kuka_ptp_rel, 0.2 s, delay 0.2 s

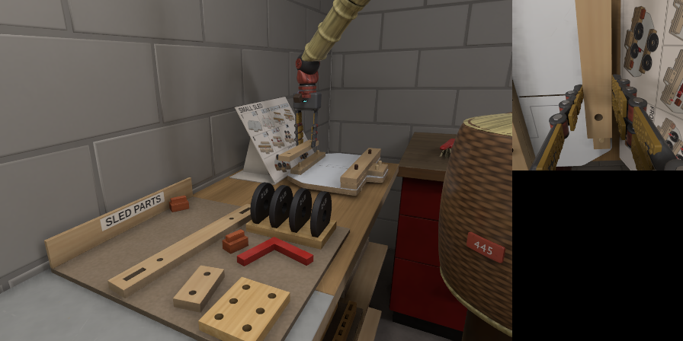R joints 83 53 21 54 1 52 56, 125 -753 125, 1 1 -100, 65 -76 0, 39. Torso joints 424. Base. Camera 707 321 390, -32 -90 -29, -94 34 -3

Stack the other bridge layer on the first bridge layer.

PTP_REL {A1 1.96, A2 5.50, A3 -2.89, A4 -5.55, A5 -0.09, A6 2.93, A7 -2.17}
GRIP(0.2)
